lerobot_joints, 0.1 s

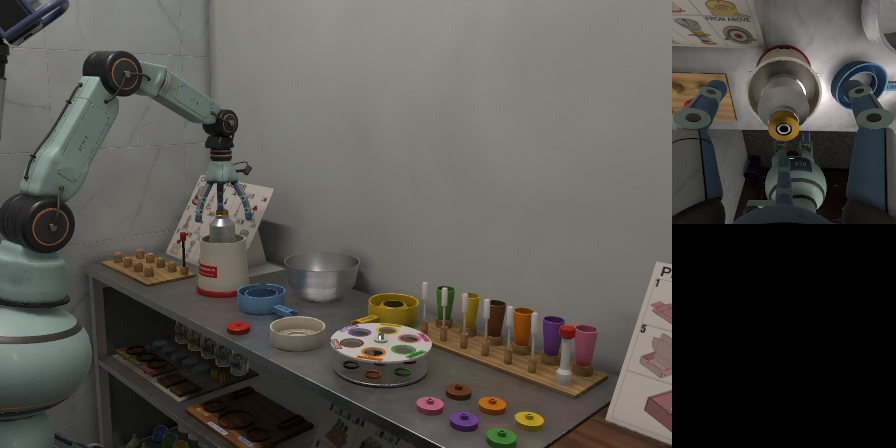R joints -9 17 90 -2 63 129, 486 72 222, 0 0 -100, -49 -87 0, 139, tips 0 -77 148, 67 39 148, -67 39 149. Torso joints 214. Base. Camera -517 -1433 567, 68 71 -20, 72 -69 1
{"j1.pos": -8.7, "j2.pos": 16.7, "j3.pos": 90.1, "j4.pos": -1.9, "j5.pos": 63.2, "j6.pos": 128.7, "grip.pos": 98, "thumb_x.pos": 0.0, "thumb_y.pos": -76.9, "thumb_z.pos": 148.0, "index_x.pos": 67.3, "index_y.pos": 38.9, "index_z.pos": 147.7, "middle_x.pos": -66.7, "middle_y.pos": 39.0, "middle_z.pos": 148.5, "t1.pos": 214.1, "forward.pos": 0.0, "left.pos": 0.0, "turn_left.pos": 0.0}

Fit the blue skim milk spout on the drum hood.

{"j1.pos": -8.7, "j2.pos": 16.6, "j3.pos": 90.1, "j4.pos": -1.9, "j5.pos": 63.2, "j6.pos": 128.7, "grip.pos": 100, "thumb_x.pos": 0.0, "thumb_y.pos": -82.3, "thumb_z.pos": 146.2, "index_x.pos": 70.4, "index_y.pos": 40.8, "index_z.pos": 146.6, "middle_x.pos": -70.6, "middle_y.pos": 40.8, "middle_z.pos": 146.9, "t1.pos": 214.2, "forward.pos": 0.0, "left.pos": -0.1, "turn_left.pos": 0.0}
